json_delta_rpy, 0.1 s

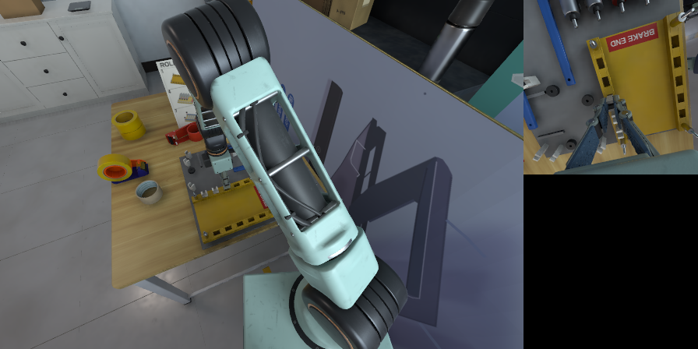R 458 241 68, 1 0 -100, -94 -33 -1, 13. Camera -7 131 734, 59 -3 -80, -6 -100 0

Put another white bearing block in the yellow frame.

{"arm": {"position": {"x": -0.1, "y": 0.1, "z": -1.8}, "grip": 0.05}}
